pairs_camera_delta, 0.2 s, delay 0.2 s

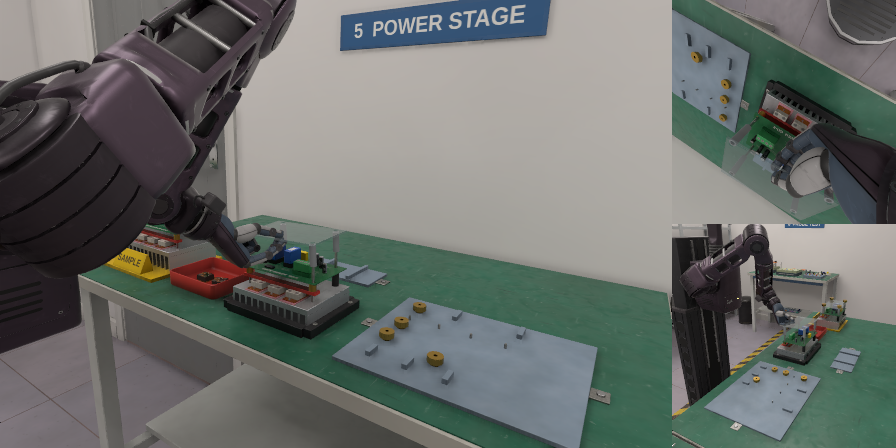R -94 23 698, 76 -20 62, 3 96 27, 0, tips 13 34 104, 20 44 105, 5 45 105, -9 36 47, -18 35 43. Base. Camera 324, 2 -97 -24

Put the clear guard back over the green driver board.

position x=+0 y=+10 z=+2 thumb thumb_x=+2 thumb_y=+19 thumb_z=-9 index index_x=-3 index_y=-8 index_z=-4 middle middle_x=-1 middle_y=-7 middle_z=-3 ring ring_x=+0 ring_y=+0 ring_z=+0 little little_x=+1 little_y=-1 little_z=+1 | base forward=+0 left=+0 turn_left=+0.0
